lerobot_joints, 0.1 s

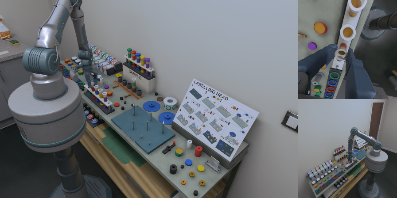R joints -33 53 122 -3 5 -51, 386 233 991, 1 0 -100, -100 5 -1, 29. Torso joints 470. Base. Camera -286 -1028 1902, 57 56 -60, 71 -70 2
{"j1.pos": -33.4, "j2.pos": 52.7, "j3.pos": 122.2, "j4.pos": -3.0, "j5.pos": 4.6, "j6.pos": -50.6, "grip.pos": 32, "t1.pos": 469.7, "forward.pos": 0.0, "left.pos": 0.0, "turn_left.pos": 0.0}

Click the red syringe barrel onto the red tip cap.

{"j1.pos": -33.4, "j2.pos": 52.7, "j3.pos": 121.9, "j4.pos": -2.3, "j5.pos": 5.4, "j6.pos": -51.3, "grip.pos": 49, "t1.pos": 469.7, "forward.pos": 0.0, "left.pos": -0.2, "turn_left.pos": 0.0}
